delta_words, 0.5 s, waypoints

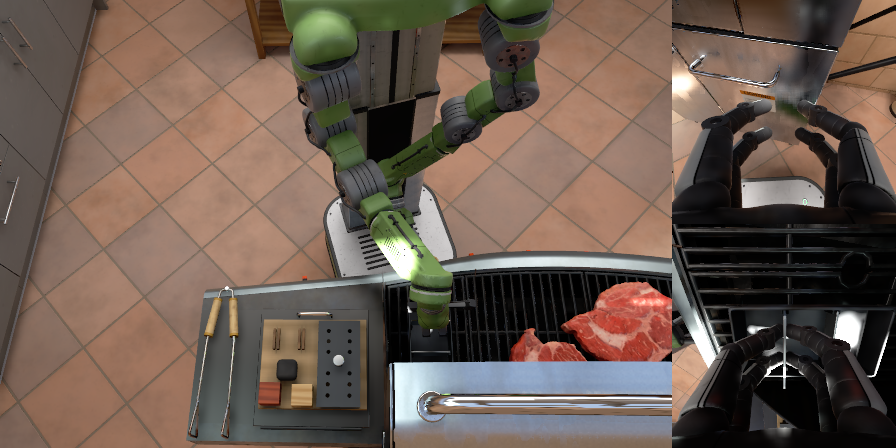R 168 1356 387, 12 99 0, 1 0 -100, 0, tips 19 -5 146, 18 7 146, -18 6 145, -18 -6 145. L 132 1650 667, 17 50 -85, -98 0 -19, 28, tips 18 22 147, 18 -22 147, -18 -22 147, -18 22 147. Base. Camera 2318, -4 90 43, 100 4 0

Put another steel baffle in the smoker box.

R down 3 away 2 ccw 1 tipright 1t500528482i500461471m500465476r500534476 L left 1 near 1 open 1t500500500i500500500m500500500r500500500 B500500500
